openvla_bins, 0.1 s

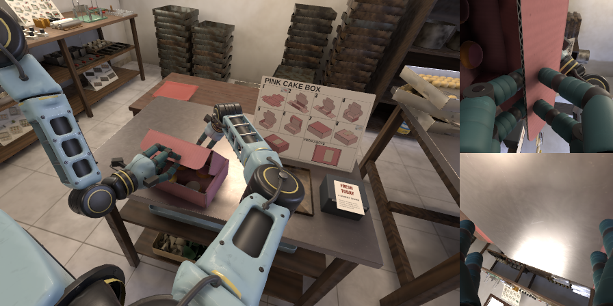R -69 -66 827, -29 18 94, -53 79 -31, 112, tips 19 -66 131, 19 68 131, -19 66 131, -19 -66 131. L -159 10 613, 53 -38 76, 14 -84 -53, 0, tips 18 8 130, 19 -8 132, -19 -12 133, -19 4 129. Base. Camera 1447, 8 -75 -66

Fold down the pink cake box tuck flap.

128 128 128 128 128 128 255 128 128 128 128 128 128 128 128 128 128 128 128 128 131 130 123 123 128 24 128 132 128 128 123 128 128 124 128 128 132 129 128 128 128
